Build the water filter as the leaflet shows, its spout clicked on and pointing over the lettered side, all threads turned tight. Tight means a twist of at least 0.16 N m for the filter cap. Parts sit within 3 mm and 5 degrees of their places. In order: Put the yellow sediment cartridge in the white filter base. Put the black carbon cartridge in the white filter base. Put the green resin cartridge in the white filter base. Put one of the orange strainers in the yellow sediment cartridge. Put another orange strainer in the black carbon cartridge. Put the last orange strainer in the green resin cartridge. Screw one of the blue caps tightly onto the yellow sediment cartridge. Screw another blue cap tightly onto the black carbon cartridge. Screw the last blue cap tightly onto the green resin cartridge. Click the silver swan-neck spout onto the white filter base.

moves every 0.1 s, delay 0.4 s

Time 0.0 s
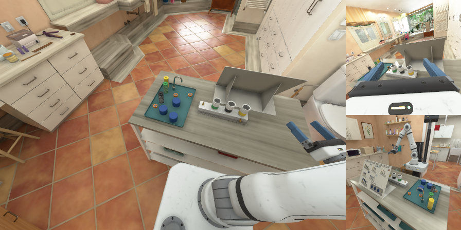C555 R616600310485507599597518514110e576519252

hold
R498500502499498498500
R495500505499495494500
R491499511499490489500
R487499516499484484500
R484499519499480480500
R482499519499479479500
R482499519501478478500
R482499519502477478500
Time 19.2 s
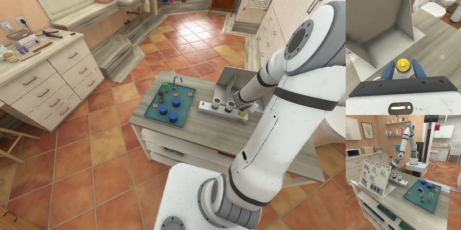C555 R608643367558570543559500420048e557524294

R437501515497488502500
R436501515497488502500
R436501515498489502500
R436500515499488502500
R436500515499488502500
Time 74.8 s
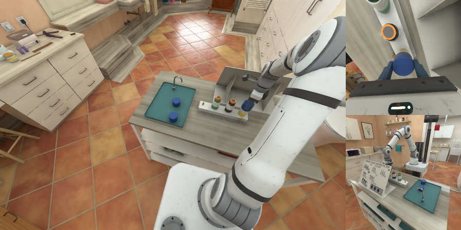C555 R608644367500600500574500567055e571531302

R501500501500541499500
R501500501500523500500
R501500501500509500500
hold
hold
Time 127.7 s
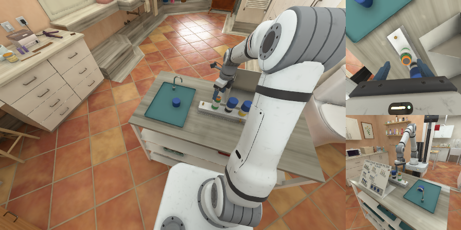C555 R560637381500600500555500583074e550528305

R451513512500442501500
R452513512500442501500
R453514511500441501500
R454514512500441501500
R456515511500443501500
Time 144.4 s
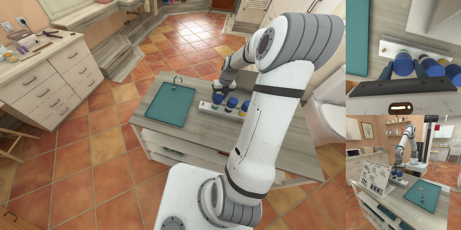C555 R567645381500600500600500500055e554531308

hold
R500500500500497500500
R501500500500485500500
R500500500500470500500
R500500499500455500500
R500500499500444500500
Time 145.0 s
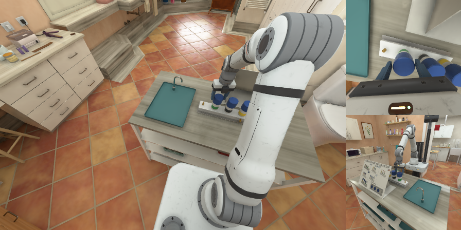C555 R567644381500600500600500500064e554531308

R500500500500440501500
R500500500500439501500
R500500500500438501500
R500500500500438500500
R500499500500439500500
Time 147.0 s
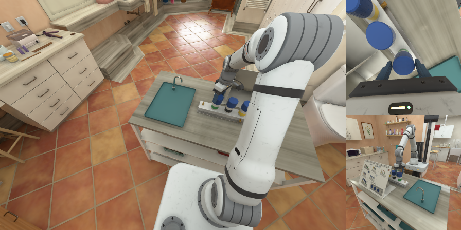C555 R567645381500600500441500420064e554531308

R500499499500439501500
R500500499500440501500
R500500500500448500500
R500500500500460500487
R500500500500477500500
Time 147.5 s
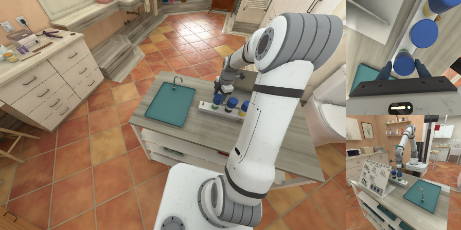C555 R567645381500600500546500411064e554531308

hold
hold
hold
hold
R499500501501503501495
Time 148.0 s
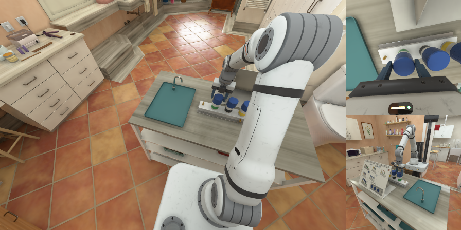C555 R567645381500600500593499463055e554531309

R499500501501515500500
R499500501500530500500
R499500501500546500500
R499500501500557500500
R499500501500562500500
R498500501500562499500
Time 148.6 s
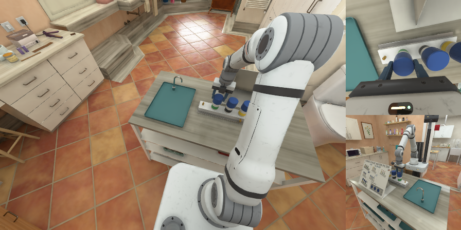C555 R567645381500600500587500450055e554531309

R498500501500562499500
R498500501500563499500
R498500502500563500500
R498500502500563500500
R498500502500563499500
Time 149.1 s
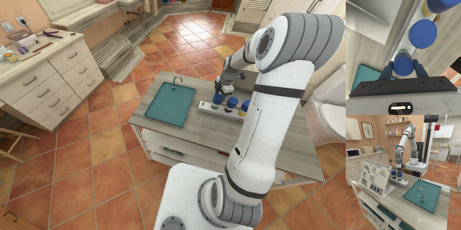C555 R567645380500600500503500400055e553531309

R499500502500563499500
R499500502500562500500
R499500502501562499500
R499499502501563499500
R499499502500563499500
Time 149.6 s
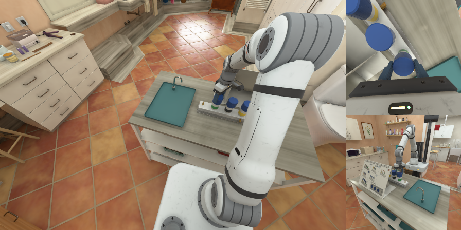C555 R567645380500600499411500454055e554531309

R500499502500563499500
R500499502500562499500
R500499502500562499500
R500499502500563499500
R500499502499563499500
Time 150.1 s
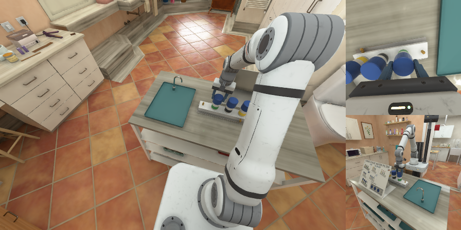C555 R567645380499600500420500560055e554531309

R500499502499563499500
R500499501499562499500
R500499501499562499500
R500499501500563499500
R500499501500561500500
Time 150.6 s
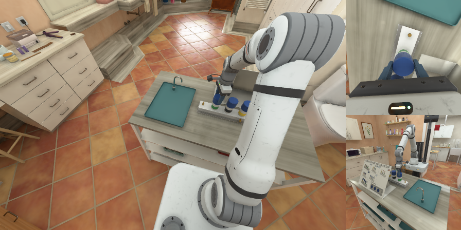C555 R567645381499600500518500598055e554531308

R500499501500552500500
R500499501500541499500
R500499501500524500500
hold
hold
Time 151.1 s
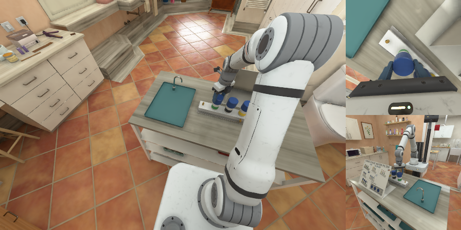C555 R567645381500600500596500528055e554531309

R499499501500500500510
R499499501500500500509
hold
hold
R501500499500498500500
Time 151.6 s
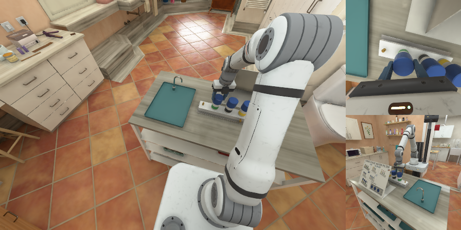C555 R567645381500600500600500500055e554531309

R500500499500486500500
R500500500500471500500
R500500500500457500500
R500500500500447500500
R500499500500443501500
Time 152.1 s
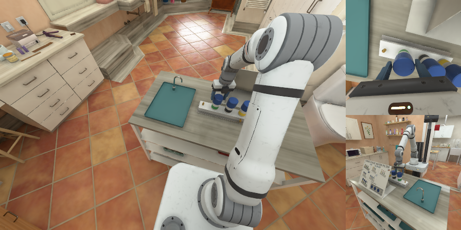C555 R567645381500600500600500503064e554531309

R500499500500443501500
R500500500500451501500
R500500499500462500487
R500500499500478500500
hold
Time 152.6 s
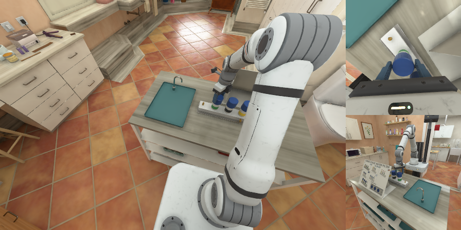C555 R567645381500600500563500578064e554531309

hold
hold
hold
R500500501500502500495
R500500501500511500500
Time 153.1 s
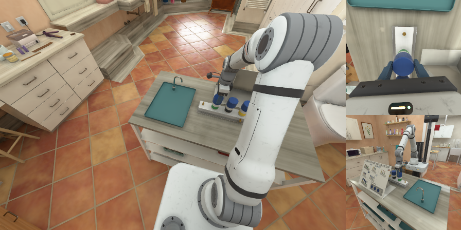C555 R567645380500600500521500598055e554531309

R500500501500522500500
R500500501500533500500
R500500501500541499500
R500500501500543499500
R500500501500540499500
R500500501501533500500
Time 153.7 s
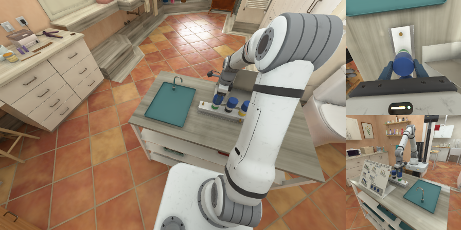C555 R567645381500600500547500588055e554531309

R500500501501527500500
R500500501500529499500
R500500500500532499500
R500500500500529499500
R500500500500522500500
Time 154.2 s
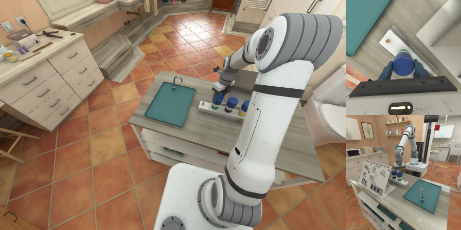C555 R567645381499600500591501542055e554531309

R499500500500512500500
R499500500500505500500
hold
hold
R499500499500502500513
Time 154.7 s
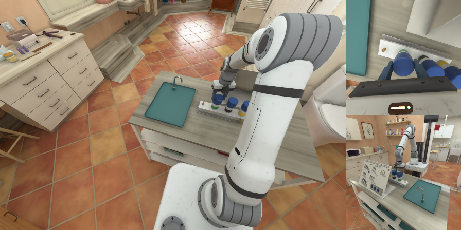C555 R567645381500600500600500502055e554531309

hold
hold
hold
R500498500
R500491500
R499482501500498500500
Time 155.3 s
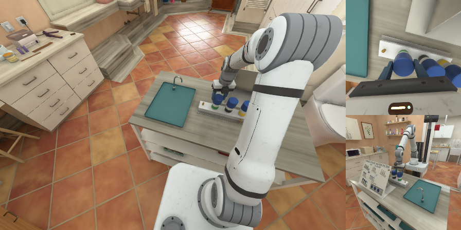C555 R567645381500600500600500500065e554531309

R493476505500488500500
R486476511500475501472
R476485519500460501500
R469494525500448501500
R464500528501442501500
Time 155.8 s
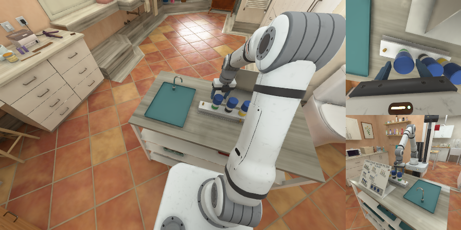C555 R567640381500600500600500502068e553529306

R464500528501441501500
R465499527501440501500
R465499528501440501500
R464500528502441501500
R464500527502441501500
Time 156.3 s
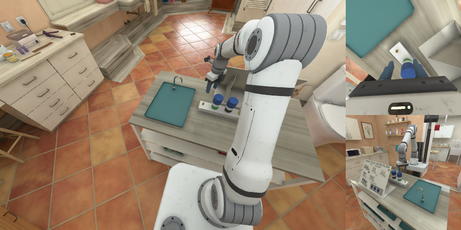C555 R552635393499600501565500576044e546533313

R465500527502440501500
R465500528502440500500
R465500528502441500500
R464499527502441500500
R465499527502440500500
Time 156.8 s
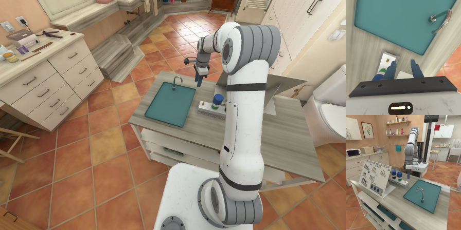C555 R534634407498600501463498593040e539542323

R465500527502441500500
R466500526502444500500
R469500524502449501500
R478500517502462501500
R486500510502476500500
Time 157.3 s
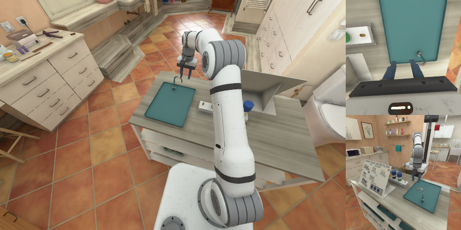C555 R515634422497600502401497511040e530556334

R493499504501488500500
hold
R501500501
hold
R500501500500499500500
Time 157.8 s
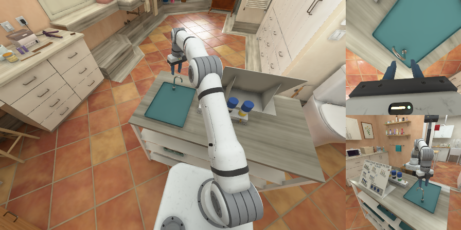C555 R503634431496600502417498444040e524569340

R500504500501491500500
R501508500501481500500
R501515500501467499500
R501524500501458499500
R500530501501466500500
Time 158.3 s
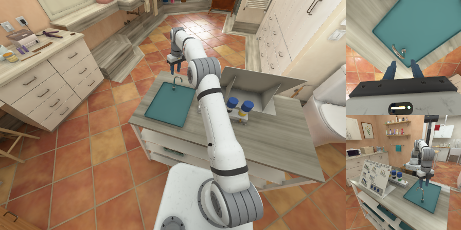C555 R503634432496600502419498441040e524569340

R500531501501481500500
R499528500501492500500
R499523500501497500460
R499512500
hold
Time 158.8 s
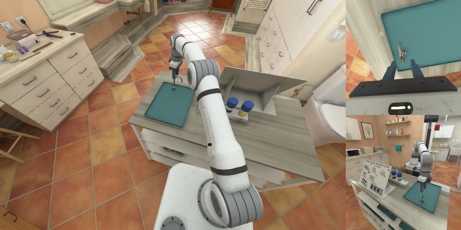C555 R503645432495600502462500407040e524573342

R500500500
hold
hold
hold
hold
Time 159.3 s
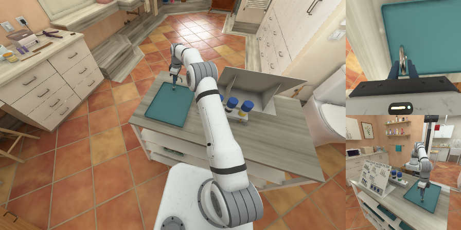C555 R503653432495600503466501406014e524575343

R501493500
R502484499
R505472497500496500500
R510466493500490499500
R521472485500477499500
R532481476501463498500
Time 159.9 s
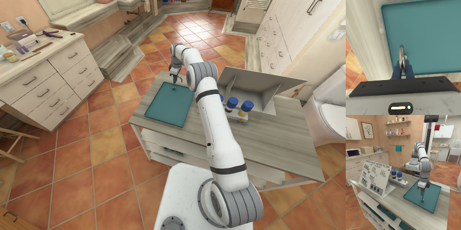C555 R503652432495600502466501406010e524573342

R542488470501452498500
R547489467500447498500
R548490466500445498500
R547491467500446498500
R542491470500451498500
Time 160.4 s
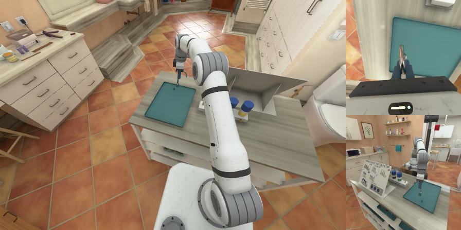C555 R514639425497600502507502400010e531556334

R535493475499459499500
R525495483499471499500
R515497489499482499500
R506498495500491499500
R502499498
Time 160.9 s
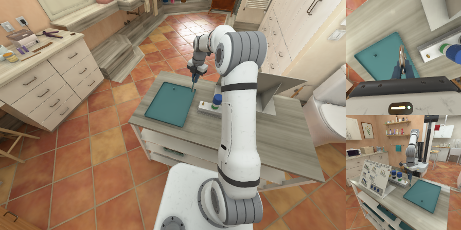C555 R537635408499600501584501446010e541541322

hold
hold
R503500492
R507500481499500500500
R512500469
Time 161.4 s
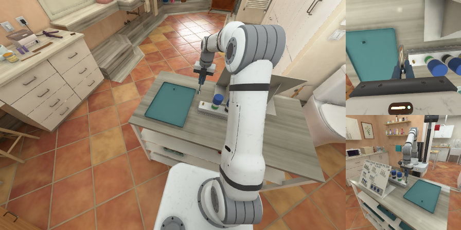C555 R543634404500600500594500467010e543539319

R515502463
R512505470
R507509482
R503514493499500501500
R501516498
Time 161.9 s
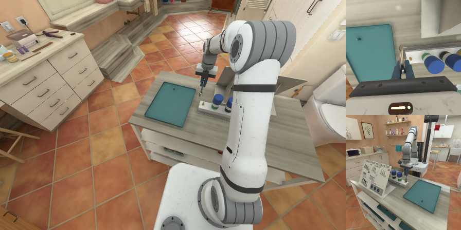C555 R546634395500600500594500467010e545533312

R500516499
R499515499
R499510499
hold
hold
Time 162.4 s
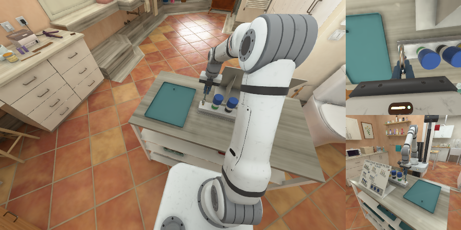C555 R549640388500600500594500467010e546532311

hold
R499504499
R499508499
R499511499
R499514499
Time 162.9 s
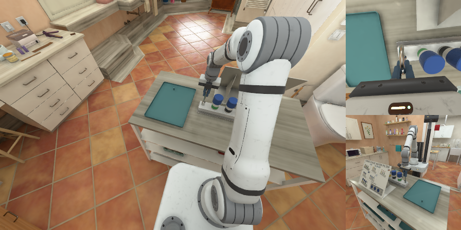C555 R549644388500600500594500467010e546533312

R499514499
R498513500
hold
hold
R498507500
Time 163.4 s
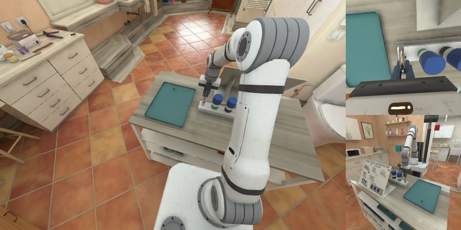C555 R549646388499600500594500466010e546534314

R498504500
R498501500
R498498500
R498497500
hold
hold
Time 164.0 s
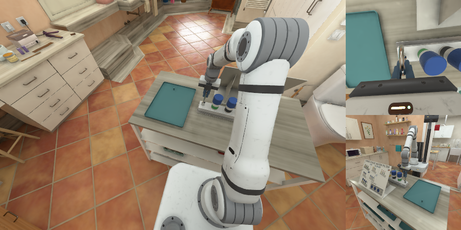C555 R549646388499600500594501467010e546534313

R498498500
R498500500500499500519
hold
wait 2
R501498500
R500492500
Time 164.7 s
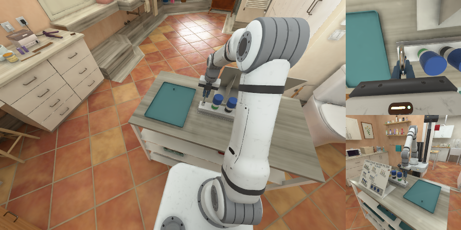C555 R549646388499600500595501467020e546534313

R500482500
R500466500
R500453498499500500540
R500452487500500500540
R499461473500500500540
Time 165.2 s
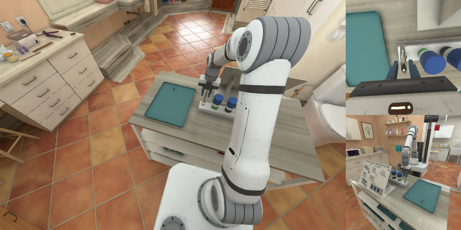C555 R549642388499600500595501468029e546533311

R499472459500500500540
R498482452499500500540
R498490460499500500540
R499495474500500500540
R500498489500500500540
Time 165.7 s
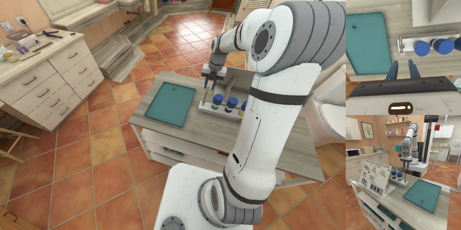C555 R549622378499600500595501468029e545523295

R500499496499500500535
hold
hold
hold
hold
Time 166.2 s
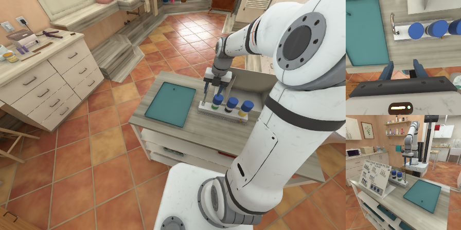C555 R548619365499600500595501468063e545518284

hold
hold
hold
hold
hold
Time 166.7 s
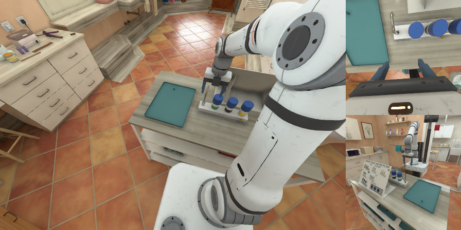C555 R548619365499600499595500468080e545518284

hold
hold
hold
hold
R500500500
